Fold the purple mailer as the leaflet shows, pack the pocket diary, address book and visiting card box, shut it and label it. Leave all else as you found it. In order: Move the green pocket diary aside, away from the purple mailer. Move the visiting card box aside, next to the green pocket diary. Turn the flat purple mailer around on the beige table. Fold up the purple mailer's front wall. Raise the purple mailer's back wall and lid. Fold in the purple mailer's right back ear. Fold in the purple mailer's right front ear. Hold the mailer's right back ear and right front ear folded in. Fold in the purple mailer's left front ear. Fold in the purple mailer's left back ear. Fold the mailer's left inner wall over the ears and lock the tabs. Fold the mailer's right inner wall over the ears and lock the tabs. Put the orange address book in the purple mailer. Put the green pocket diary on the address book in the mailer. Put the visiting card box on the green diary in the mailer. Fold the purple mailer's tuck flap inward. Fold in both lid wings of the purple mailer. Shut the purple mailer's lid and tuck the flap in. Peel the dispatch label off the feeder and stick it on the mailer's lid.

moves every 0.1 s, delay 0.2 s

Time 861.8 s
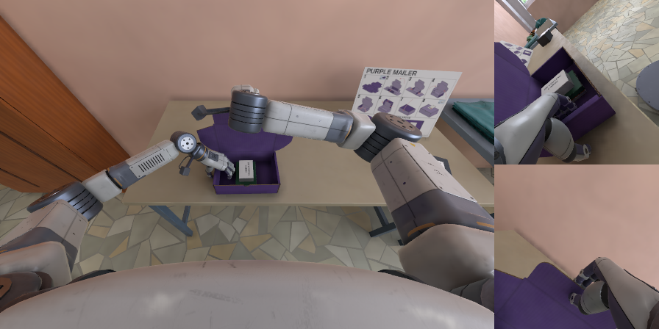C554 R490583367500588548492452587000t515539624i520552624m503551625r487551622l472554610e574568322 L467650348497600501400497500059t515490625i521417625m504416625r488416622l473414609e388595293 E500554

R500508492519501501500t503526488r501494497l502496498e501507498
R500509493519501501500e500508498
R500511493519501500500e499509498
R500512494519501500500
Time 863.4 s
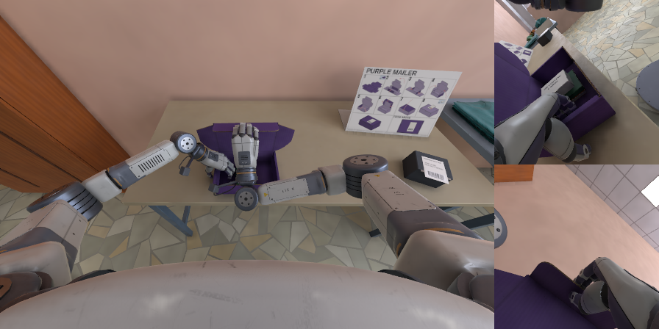C554 R490592357499504600493400504000t515540623i521552625m504552625r487551622l472553609e573594312 L466650348497600501400497499060t515490625i520415625m504416625r488416622l473414609e388594293 E500554

R499508502508500500500t503524489r501493497l502499500e497511493
R499506502 Li500499501
Lm500499501
hold
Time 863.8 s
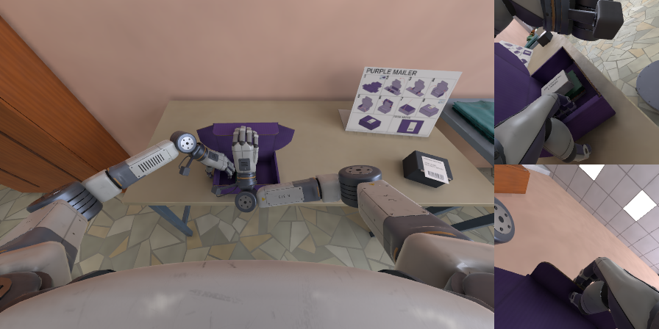C554 R490594357499492600492401492000t515540623i521552625m504551625r487551622l473553609e572598309 L466649348497600501400497499060t515490625i521415625m504416625r488416622l473414609e388594293 E500554

hold
Rt501514495i500493497m501495498r501496498l500499500 Li501499500
Rt500501500i500499500m500499500r500499500l499500500 Lm499499501
Rt500498500i500502500m500502500r500502500l500502500 Li501500500
Rt500497500i500504500m500504500r500504500l501503500
Rt500491500i500509500m500511500r500515501l500510500 Lm499498501
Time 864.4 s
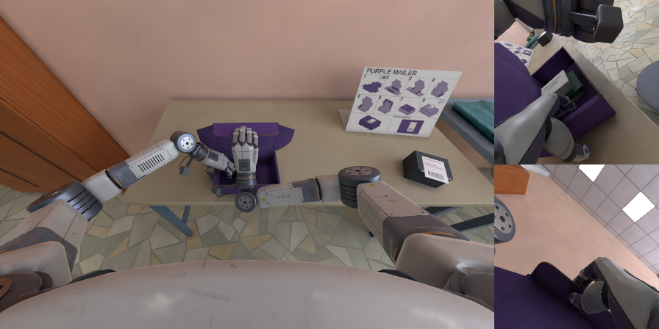C554 R490594357499492600493401492000t515538624i521553625m504552626r487551622l473553609e572599309 L466649348497600501400497499060t515490625i521415625m504416625r488416622l473414609e388594293 E500554

Ri500511500m500511500r500512499l500515500
Ri500510500m500512499r501510498 Li501500500
Ri500506499m500504499r501503499l501507499
Rm500500499r501500500
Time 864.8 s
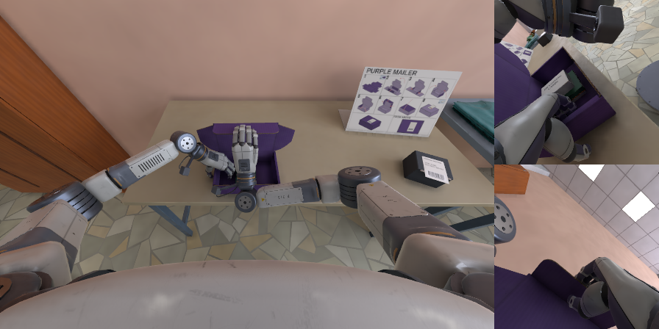C554 R490594357499492600493401492019t515530624i521565625m504564626r487564622l473567610e572599309 L467649348497600501400497499059t515490625i521415625m504416625r488416622l473414609e388594293 E500554

Ri500499500m500497500r500498500
Ri500497500
Ri500496500 Li501501501
R499502500498500501500r500498500l500498500
R496504498495500503500i500497501m501498500l499496500e497508494 Lm498497501
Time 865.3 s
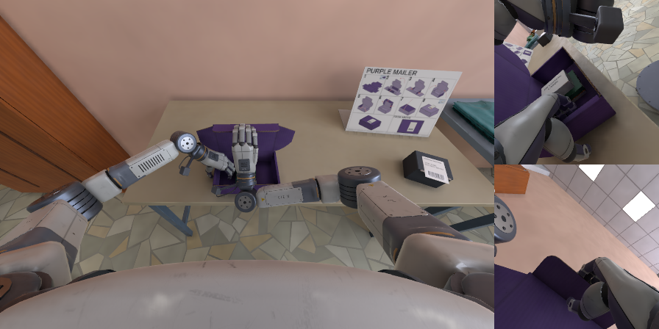C554 R490594357499492600493401492023t515529624i521567625m504566625r488566622l473571609e572599309 L467649348497600501400497499059t515490625i521415625m504416625r488416622l473414609e388594293 E500554

R494506496492500504500i500497501r500498500e496515489 Li501501500
R493508495488500505500i500497500l500497500e496518487
R494508494485500505500l500497500
R496506495484500503500i500497499m500498499r500498499
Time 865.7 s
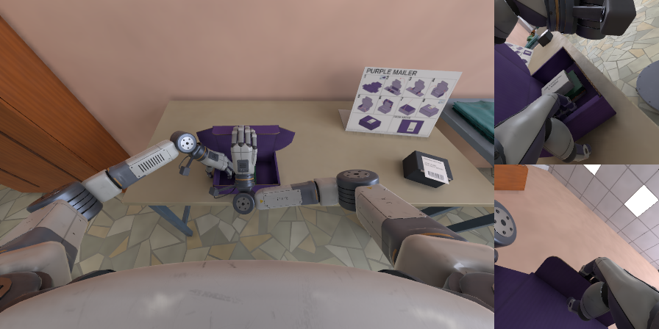C554 R488596356500499600497400499021t515529624i521565626m504565626r488565622l472569609e571603305 L467650348497600501400497499060t515490625i521416626m503416625r488416622l473414609e388595293 E500554

R498505498484500501500l500498501 Li501501500m500498501
R498505500483500500500
R498505501482500500500m499497499l500501500 Li501502500m501498501
R499506501482500499500e501500499
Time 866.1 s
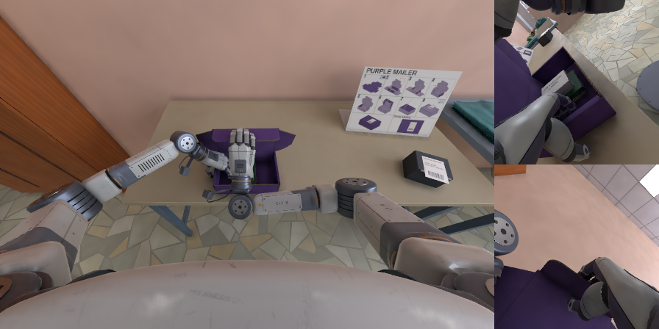C554 R487598353499519598501402519022t515529624i521565626m504566626r487566622l472566609e571606303 L467649348497600501400497499060t515490625i521416625m503416625r488416622l473414609e388594293 E500554

R499508502482499499500i500496499e501499500
R499510503482500499500m500496498r500498499
R499513504483500500500m501495498 Li500502500
R499514506485500500500i500494498m501493498 Lm501499501
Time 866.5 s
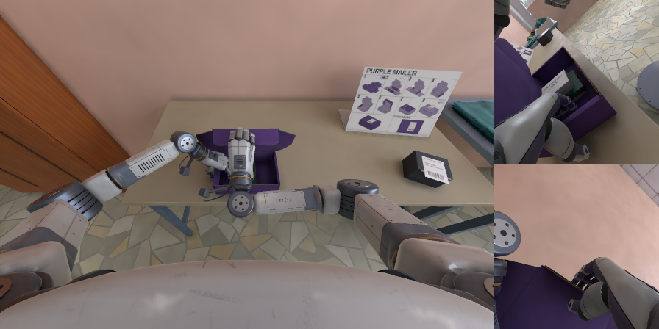C554 R487599353499541591500409541023t515529624i521566626m503568626r487565621l472567609e571606303 L467650348497600501400497499060t515490625i522416625m503415625r488416622l473414609e388595293 E500554

R499516507486500499500i500494498m501495498r500499501l500497500
R499519509487500499500t501506499i500492498m501494499r500501501l500495500
R499519509489499499500t501509498i500489498
R500518508t501511498r500498499
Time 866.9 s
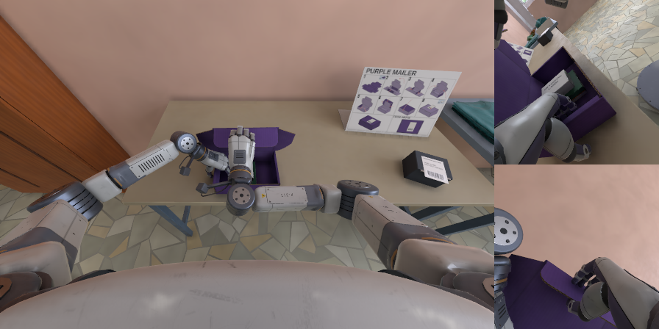C554 R487601354500555584501416555033t515526625i521572626m503575626r487566622l472566609e570606303 L466650349496600501400496499060t515490625i521416625m504415625r488416622l473414609e388595293 E500554

R500507506496500500500t500507498m500494498l500504500
Rt500505499i499495499 Li499501500
Rt499493501i500502500m500499500r500501500
Rt499488502i500507500m500503501r500505500l500505500 Lm501500501
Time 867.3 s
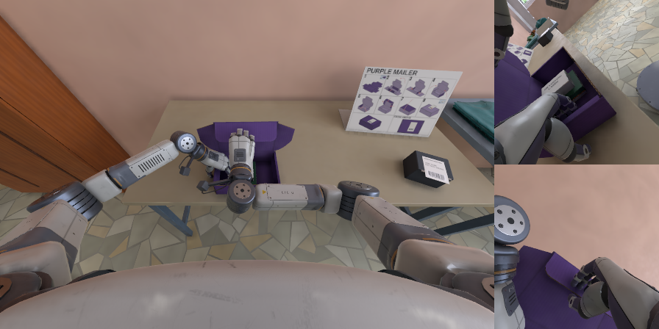C554 R487605355499561579500421561012t516536622i521562625m504565625r487564621l472565609e571607302 L467649348497600501400497499059t515490625i522417625m504415625r488416622l473414609e388594292 E500554

R500498500497500500500t500477502i500520500m500515501r500515500l500513500e500496503
R500491496493500500500t500479501i500525499m500515501r501513501l500516500e498495505
R500479496489500500500i500516500m500514500r500513500l501512500e493492509
R500471497486500500500i500504500m500512499r500508500e489491512
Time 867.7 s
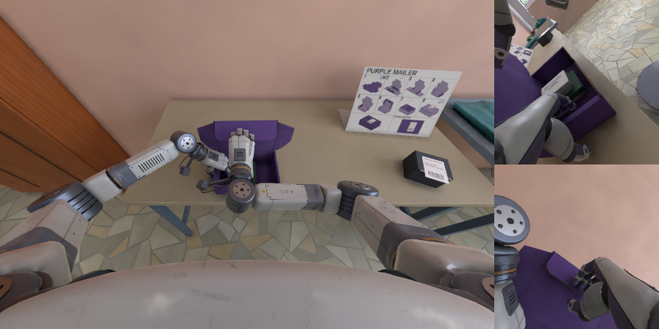C554 R487605354499563578500422563039t515521624i521575625m504574625r487574621l472575609e570606303 L467650348497600501400497499059t515490625i521417625m504415625r488416622l473414609e388594292 E500554

R504469498485498498500t500497500m500510499l500504500e493487513
R509471495487495495500 Li499500500
R518478490489491493500m500498500
R525485485491487492500m500495501 Lm500501500
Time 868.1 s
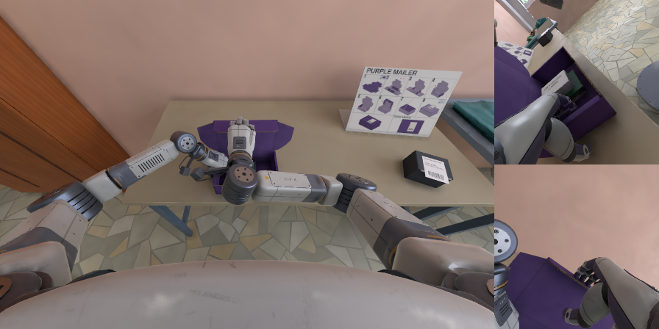C554 R488595352499576565498435576062t515510624i521585625m504589625r487584622l473585609e568601307 L467650348497600501400497499059t515490625i521417625m504415625r488416622l473414609e388594292 E500554

R526491484493486492500
R522494487494488494500 L498506499m500501501
R518497491494490495500e529488496 L497496499
R516497492494491495500 L497483500
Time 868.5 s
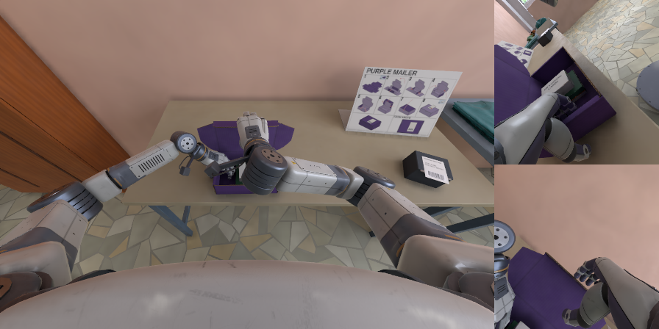C554 R497589345497583556478445581060t515509624i521584625m504585625r487584622l472586609e580597307 L467650348497600501400497499059t515490625i521417625m504416625r488416622l473414609e388594292 E500554

R516497491494491495500 L499466500
R517497490494490496500 L500454500i501499500m500500499
R518497490495490496500 L498452499501500500500
R517498491495490496500 L495456498503501499500
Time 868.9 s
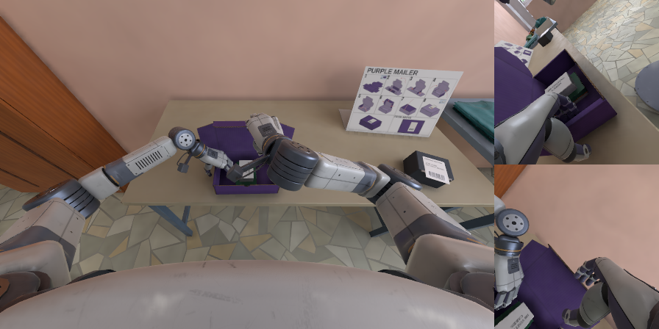C554 R504588341496587549464453581060t515509624i521584625m504584625r487584622l472586609e591592304 L466641347495600500400495500059t515490625i520417625m504416626r488416622l473414609e387590293 E500554

R516498493495490496500 L488467497508503498500
R516499493494490496500 L481480496513504497500
R516499493494490496500 L477490494516505497500
R516499494495490497500 L476494494516505496500
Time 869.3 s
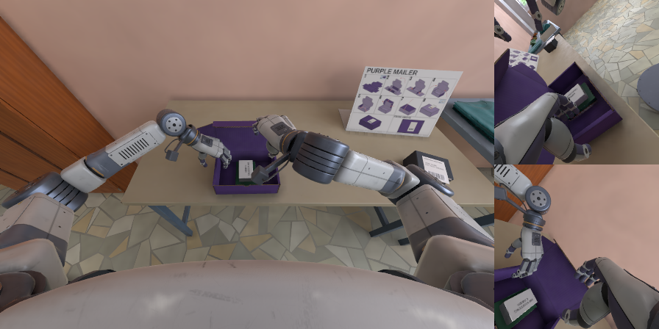C554 R510587338495591542451461578060t515509624i521584625m504584625r487584622l472586609e602587299 L463626347497600508400497502059t515490625i521416625m504416625r488416622l473414609e380585290 E500554

R516499496497490498500 L477495495516506496500
R516500497499489499500 L478496495516506496500
R515500497501488500500 L480496495516507496500e478486469
R515500496502488501500 L481496496516507495500
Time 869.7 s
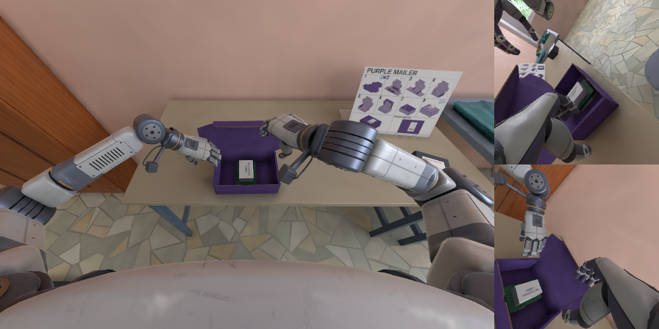C554 R516587335493593536439468572060t515509624i521584625m504584625r487584622l472586609e612582292 L454623346503595530400501509059t515490625i521416625m504416625r488416622l473414609e370582278 E500554

R518502497505488500500 L484494497515508494500
R521505498508487498500 L487492499514510494500
R522507500511487495500 L490490501513511495500
R521509501512489493500 L492490504512512495500
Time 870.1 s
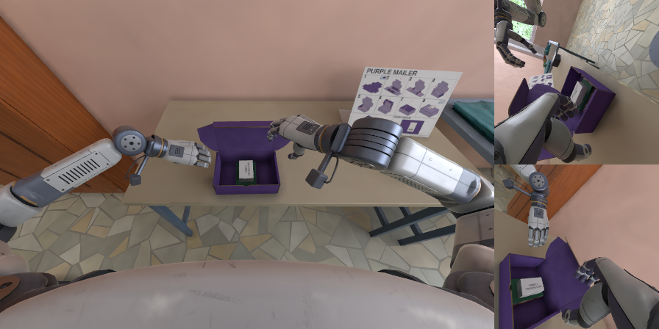C554 R523587334487591539428465559060t515509624i521584625m504584625r487584622l472586609e624577278 L448620345514586549402505519059t515490625i521416625m504416625r488416622l473414609e364577268 E500554

R520510501513490492500 L493490506511513495500
R518512502512491491500 L493490507510514495500
R517513502511490491500 L493491509510514495500
R516513503509488491500 L494491510510515495500
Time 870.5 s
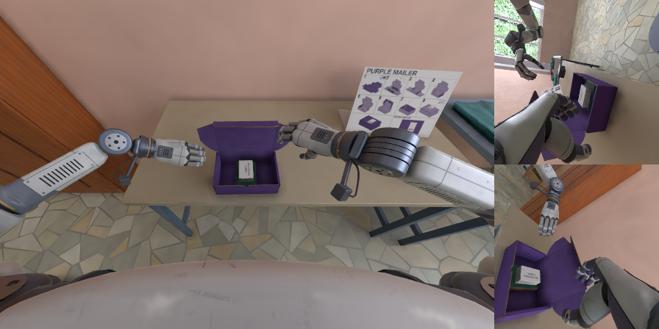C554 R531590335489585552416464541060t515509624i521584625m504584625r487584622l472586609e632569265 L445616347528576558407507536059t515490625i521416625m504416625r488416622l473414609e363577264 E500554

R516513504508487491500 L495491512509515496500
R516512505508486491500 L496491512509515496500
R515513505508486491500 L496491513508515496500
R514512506507485492500 L496491513508516496500
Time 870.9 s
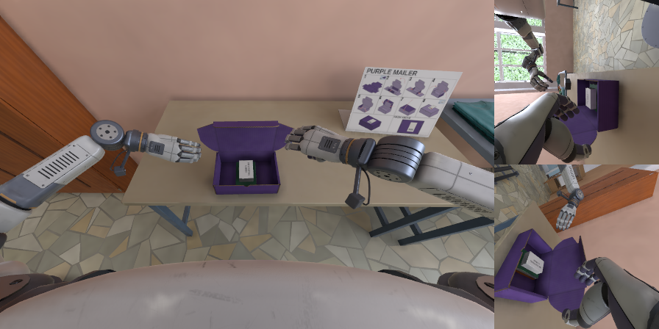C554 R537595336490579560407471523060t515509624i521584625m504584625r487584622l472586609e635562259 L443611351545566560417507555059t515490625i521416625m504416625r488416622l473414609e365581267 E500554

R512511506507485492500 L496491514507516497500
R512510507507485492500 L497492515507516497500
R509509506507485492500 L498492516506515497500
R508508507507484492500 L499492515506515497500e515501527
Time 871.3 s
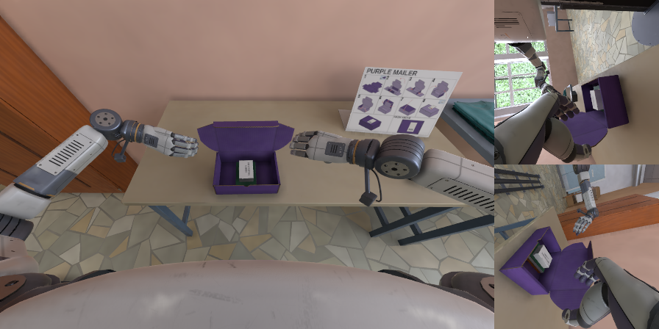C554 R543599339486574566402480501060t515509624i521584625m504584625r487584622l472586609e636559256 L442608356561557555431504572059t515490625i521416625m504416625r488416622l473414609e371585275 E500554

R506505508506484493500 L499493512505513498500
R505504509505483494500 L499494510503510499500
R504503510505483495500 L500496506502506499500
R504502512506482497500
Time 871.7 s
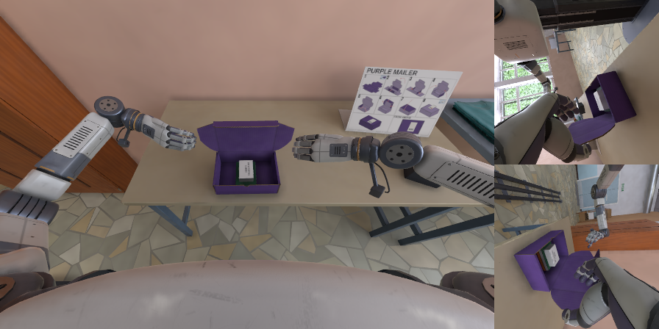C554 R545602342479570568403491479060t515509624i521584625m504584625r487584622l472586609e635561258 L442604361573551546446500584059t515490625i521416625m504416625r488416622l473414609e376585285 E500554

R504502513506482498500
R504502514506483499500e493511517
R504503515506483500500
R504502516506482501500
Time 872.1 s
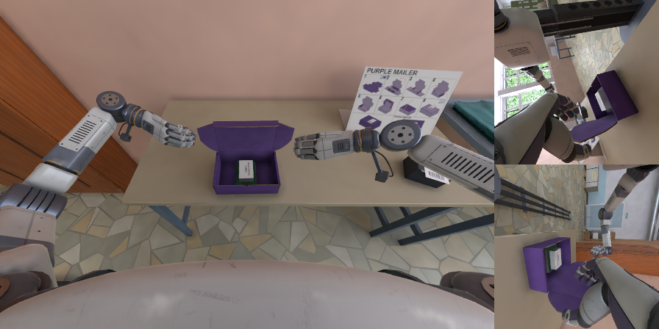C554 R546602346465566567410497456060t515509624i521584625m504584625r487584622l472586609e633566264 L442603362575549544450500586059t515490625i521416625m504416625r488416622l473414609e377585286 E500554

R504502516505482502500
R503502517505483503500
R503502518504483503500
R503501518504483504500
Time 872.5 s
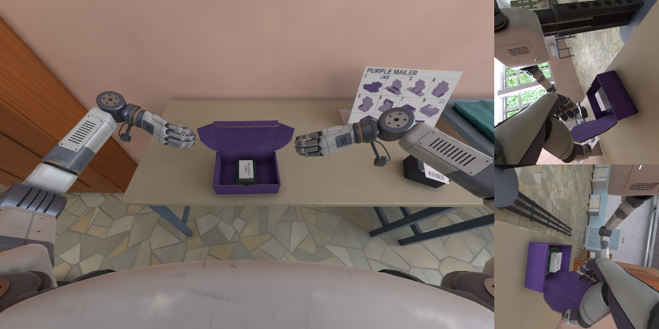C554 R547603352448560561423499436060t515509624i521584625m504584625r487584622l472586609e628572272 L442603362575550544449500586059t515490625i521416625m504416625r488416622l473414609e377585286 E500554

R503500518504483504500
R502501517504484504500
R501501514503487503500
R501501510502490502500
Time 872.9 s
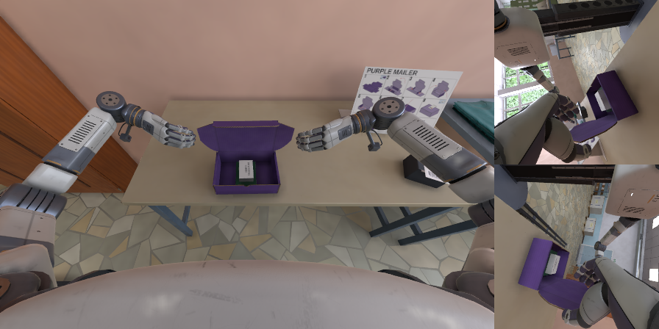C554 R548603359432554550440499420060t515509624i521584625m504584625r487584622l472586609e621578283 L442603362575550544449500586059t515490625i521416625m504416625r488416622l473414609e377585286 E500554

R500501506501494501500
hold
R500500501
hold
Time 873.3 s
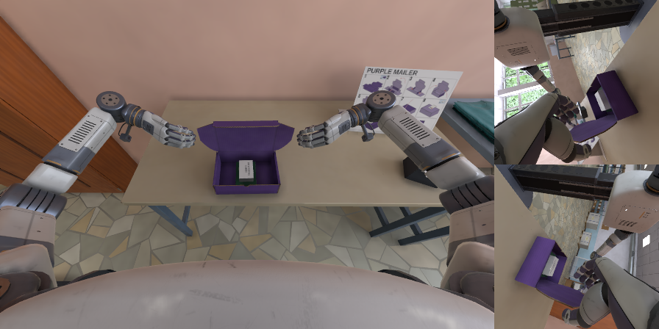C554 R548603362425550542451500413060t515509624i521584625m504584625r487584622l472586609e617579288 L442603362575550544449500586059t515490625i521416625m504416625r488416622l473414609e377585286 E500554

hold
R493505506t500505500i500495500m500495500r500495500l500495500 L507505506499500500500t500497499i500505500m500505500r500505500l500504500
R486510511e489503513 L514510511
R481513515499500500500i500495500m500495500r500495500l500496500e485504516 L518513514t500496499i500505500m500505500r500505500l500504500
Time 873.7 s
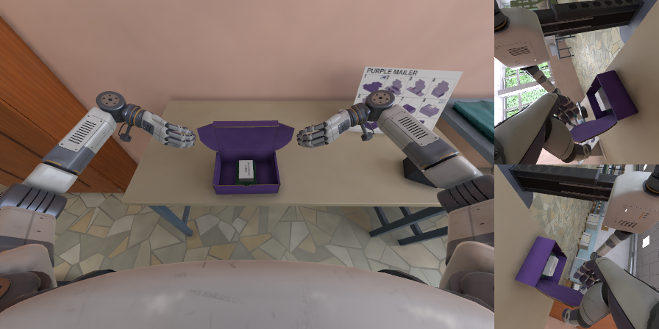C554 R548603362425550543451500413060t515509624i521584625m504584625r487584622l472586609e616580289 L442603362575550544449500586059t515490625i521416625m504416625r488416622l473414609e377585287 E500554

R483512514t500504500i500495500m500495500r500495500l500496500 L517512514t500495500i500505500m500505500r500505500l500503500
R485510511t500504500i500495500m500495500r500495500l500496500 L515510511i500505500m500505500r500505500l500503500
R487508508t500504500i500495500m500495500r500495500l500496500 L513509508t500496500i500505500m500505500r500505500l500503500
R489507506t500504500i500495500m500495500r500495500l500496500 L510507505t500496500i500505500m500505500r500505500l500503500
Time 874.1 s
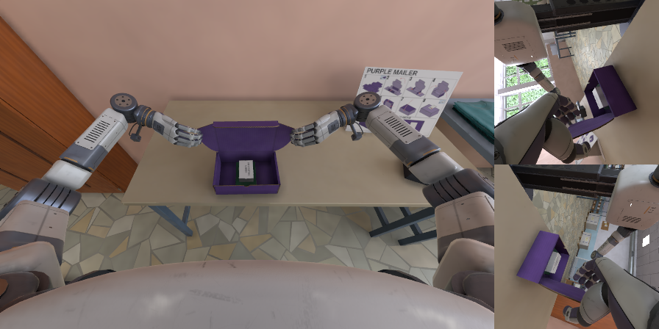C554 R541608367425551542451499413047t515515624i521577625m504577625r487577622l472580609e611582294 L449608367575550543450501586047t515485624i521423625m504423625r488423622l473419610e383588292 E500554

R492506505500500500500t500504500i500495500m500495500r500495500l500496500 L508506504t500496500i500504500m500505500r500505500l499503500
R494503503t500504500i500495500m500495500r500495500l500496500 L505503503499499500500t500496500i500504500m500505500r500505500l499503500
R497501501500501500500t500505500i500495500m500495500r500495500l500495500 L504501501499498500500t500496500i500504500m500505500r500505500l500503500
R498500498500504500500t500505500i500495500m500495500r500495500l500495500 L503500498500496500500t500496500i500504500m500505500r500505500l500504500
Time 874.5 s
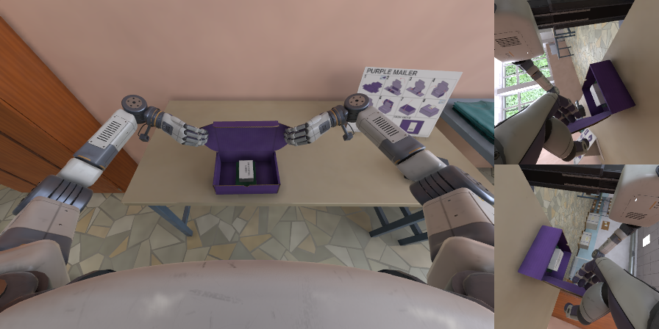C554 R537611370425551542451499413036t515520625i521571625m504571625r487571622l472574609e608583297 L453611369575550544449501586036t515480624i521429625m504430625r488429622l473423609e386589294 E500554

R499500495500507500500t500505500i500495500m500495500r500495500l500495500 L502500495500493500500t500496500i500504500m500505500r500505500l500504500
R499500493500509500500t500505500i500495500m500495500r500495500l500495500 L501500493500491500500t500496500i500504500m500505500r500505500l500504500
R499500492500510500500t500505500i500495500m500495500r500495500l500495500 L501499493500490500500t500496500i500504500m500505500r500505500l500505500
R498500493500510500500t500505500i500495500m500495500r500495500l500495500 L502500493500490500500t499496500i500504500m500505500r500505500l500505500
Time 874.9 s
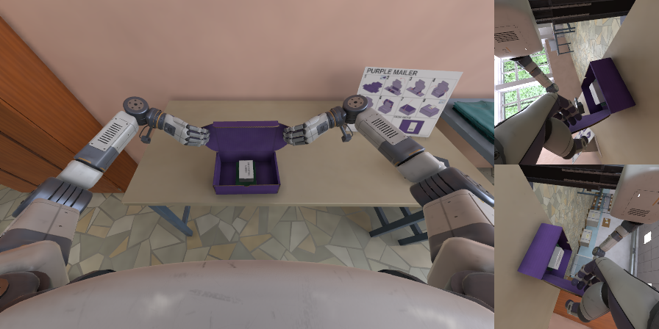C554 R536611369428551547445499416024t515525625i521565625m504565626r487565622l472568609e611584293 L454611368572550548444501583026t515476624i521434625m504436625r488435622l472428609e383590290 E500554

R497500493500510500500t500505500i500495500m500495500r500495500l500494500 L502500493500490500500t499496500i500505500m500505500r500505500l500505500
R497500492500510500500t500506500i500495500m500494500r500495500l500494500e514496484 L503500492500490500500t500496500i500505500m500505500r500505500l500506500
R496499491500511500500t500500499i500495500m500494500r500495500l500494500 L504499491500489500500t500501500i500505500m499505500r499500500l500506500
R495499490500512500500i500495500m500494500r500500499l500494500 L505499490500488500500i500505500m499505500r500499499l500506500e486497482
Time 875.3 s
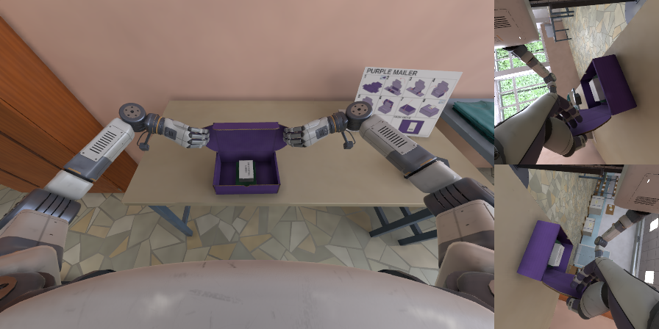C554 R536611367435551556434499424013t515530625i521559625m504559626r487559622l472562609e616584286 L454611366564551558433501574017t515472624i521439625m505442625r488440622l472434610e379591283 E500554

R494500490500512500500i500495500m500495500l500494500 L506500490500488500500i500505500m500505500l500506500e486495482
R494500491500513500500t500506499i500498499m500499499r500499500l500494500 L506500491500487500500i500505500m501500500l500506500
R493500491500514500500t501516497i500496498m500499498r500499500 L507500492500486500500i500505500m500499500l500506500
R492500491500515500500t502523494i499494497m500498498l501498499 L508500492500485500500t501488498i499503499m500502499l500507500
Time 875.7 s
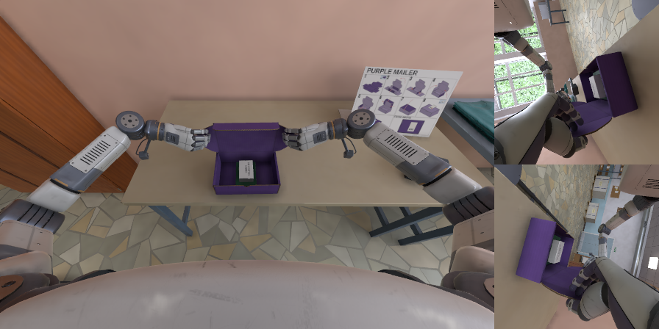C554 R534611364445551566423499436011t515527624i521553626m504552626r487558621l472554610e621582280 L456611363554551567422501562015t515476625i521445626m504447626r488440621l472441610e373590276 E500554

R491500492500516500500t502523493i499493497m500496498r500497499l501498499 L510500492500484500500t502480496i499505497m500505498r500501500
R491501493500517500500t501518494m500494497r500498499l501497499 L510501492500483501500t502475493i499507496m500507497
R490501494500517500500i500494498m500492497 L511501493500483501500t501481494m500507496l501504499
R491501495500516500500 L510501495500484500500i500505498m501510496r500501500l502505498
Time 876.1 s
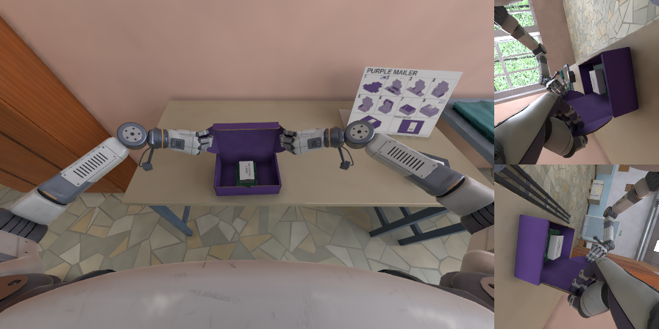C554 R532611361460551576412500453000t515536623i520549624m504553625r487555621l472553609e625579276 L458611360539551577411501545005t516469624i520451623m504447625r488440621l472447610e370587271 E500554

R491501496499515500500i500494497 L509500497500485499500t501487496r500501500
R491500496499514501500 L509500498500486499500i500505498
R492500497500513501500l500498499 L508500499500487500500t500485496r500501500
R493500498500512500500m501494497e491527495 L507500499500488500500t500484495i499505498r500501500
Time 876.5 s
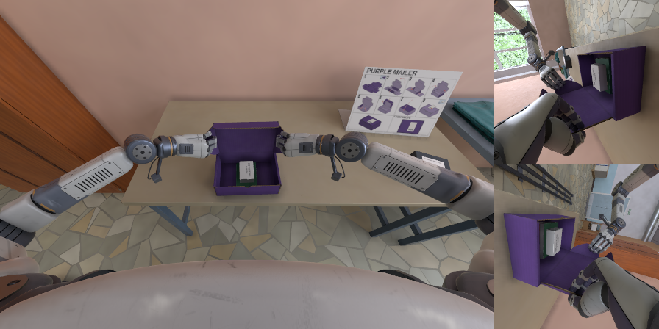C554 R529611359477552583404501473000t515536624i521548623m504551625r487554620l472551609e625576276 L461611358521551583403500525001t516467623i521453623m505449625r488441621l472450609e369586271 E500554

R494500499500512500500 L506500499500488500500
R494501499500513500500 L506501499500487500500
R492501499500516500500 L509501499500484500500t501484495i500506498m500508497r500501500e528540496
R490501499500519500500 L511501499500481500500e536546496
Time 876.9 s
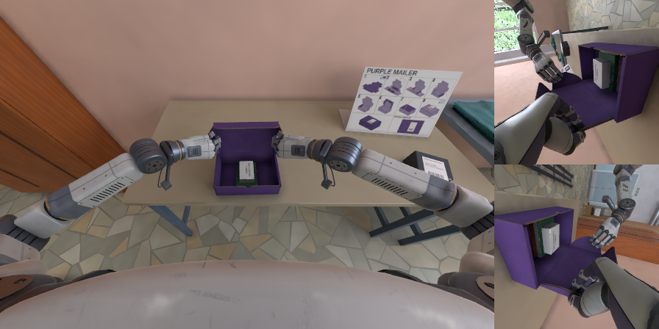C554 R526611358490551585401500488000t515536624i521549623m504551625r487554620l472551609e621587275 L463611358508551586400500509000t515467623i520453623m505450625r488442621l473451609e374595269 E500554

R490500500501518500500 L510500500501482499500e537542496
R493500501501515500500 L507501501501485500500
R494501501501513500500 L506501500501487500500m501506496r500501500l501501500
R494501500501513500500 L506501500501488500500
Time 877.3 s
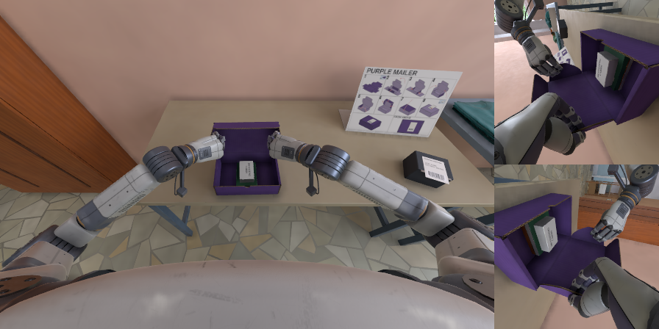C554 R523611358509551586401500510000t515536624i521549623m504551625r487554620l472551609e611601275 L466611357489550586401500487000t515467624i521454623m504451625r488443621l473451609e386610268 E500554

R494501500502513500500 L507501499502488500500
R494502499503512501500 L507502499503488500500
R496504496505509501500 L505504496505492500500r500501500
R498506494508504500500 L502506494507496500500
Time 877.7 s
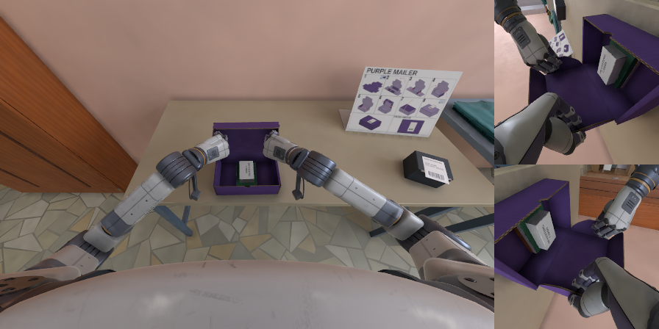C554 R522611358523549584404500527000t515536624i521549623m504551625r487554620l472551609e602610275 L468611357475549584404500471000t515467624i521454623m505451625r488444621l473451609e398618267 E500554

R500509491511501500500 L500509490511499500500
R500511489514500500500 L500512489514500500500
R501513488515500501500 L500514488516501500500
R500513489515500500500 L500514488515500500500r500501500
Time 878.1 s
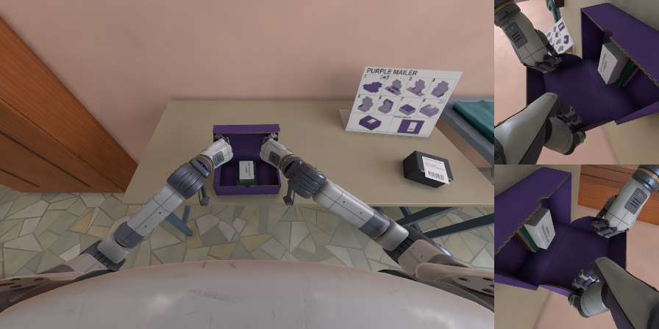C554 R521613355527539588405496531000t515536624i521549623m504551625r487554620l472551609e600615266 L469612354470539587406504466000t515467624i521454623m505451625r488445621l473451609e400623257 E500554

R500513490514500500500t503516495m500493496l500499500 L500515490514500500500
R500513492514500500500 L500514492514500500500
R501514493513500500500 L500515493513500500500
R500514493513500500500 L500515493513500500500
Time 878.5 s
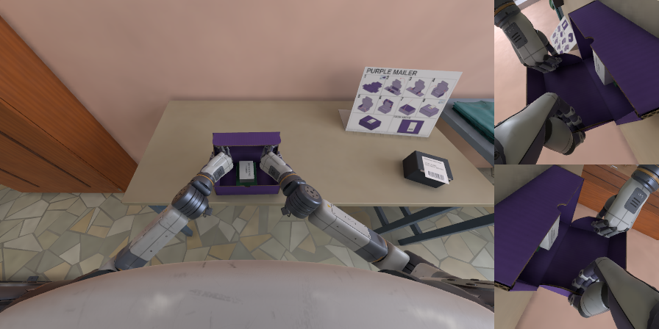C554 R521616351527521594405489530000t515536624i521549623m504551625r487554620l471551609e597621251 L469616350470520593406511468000t514467624i521454623m505451625r488446621l473451609e404626241 E500554

R500514494513501501500 L500515494513500500500t504483495r500501500l501502499
R500513495512500501500e467514458 L500515495512501500500
R500511497507500500500 L500512496
hold
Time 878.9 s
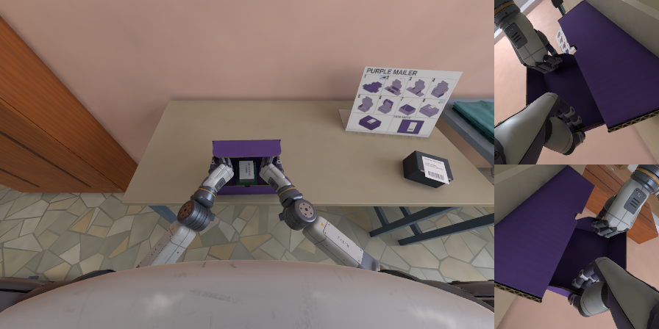C554 R521620348527504596405484527000t515536624i521549623m503551625r487554620l471551609e588626235 L469620347470503595406516470000t514467624i521454623m505451625r488446621l473451609e421630223 E500554

L499504501500500500500
L499503502
hold
Rt501508498i500497499m501496498
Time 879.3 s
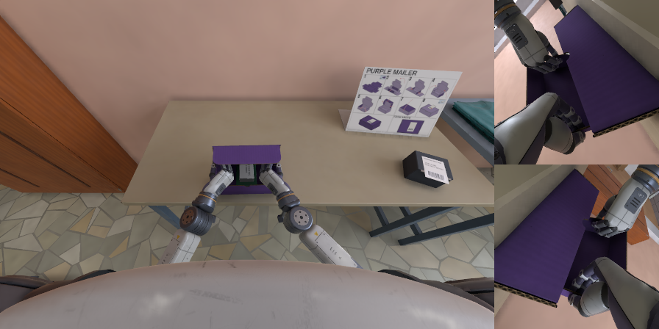C554 R521622347527500596405483526000t515536624i521549623m503551625r487554620l472551609e585627232 L469621346471498596406517472000t514467624i521454623m505451625r488447621l473451609e426630219 E500554

Rt500499500i500499500m500499500l500501500
Rt500498500i500502500m500502500r500502500l499502500
Rt500497500i500505500m499504500r500505500l499504500
R500500501t501492500i500512501m500515500r500509500l500513500
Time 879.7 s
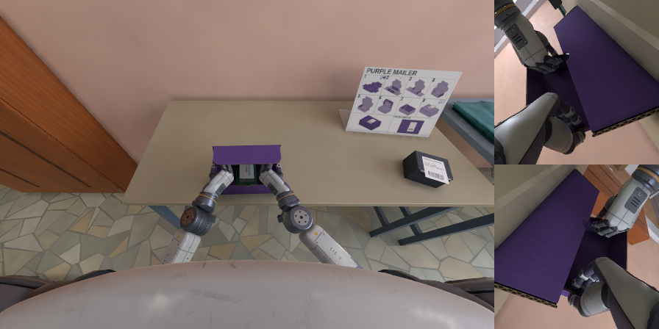C554 R521622347527500596405483527001t515534624i521549624m503551625r487554620l472551609e585627233 L469621346471498596406517472000t514467624i521454623m505451625r488447621l473451609e426630219 E500554

Rt501492499i500513501m500513500r500509501l500513500 Lt505484495i499507497m499506497r500501500
Rt501494499i500510501m501509500l501511500
Rt501497499i500506501r500503501l501506500
R500500500501499499500 Lm501505498r500501499l500501500
